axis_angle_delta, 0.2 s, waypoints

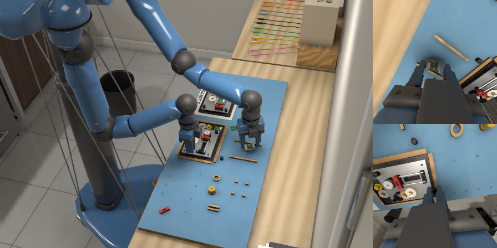R 383 -103 82, 1 -1 -100, 1 -100 1, 12. L 592 0 55, 0 0 -100, -91 -41 0, 48. Base. Camera 821 -1246 1400, -26 67 -70, 95 30 -7

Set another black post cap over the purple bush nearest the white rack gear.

right position: -2.9 1.7 -0.9; rotation: 0.72 0.69 -0.07 0.4; gripper: 0.0
left position: 0.0 0.0 0.0
base: 0.0 0.0 0.0
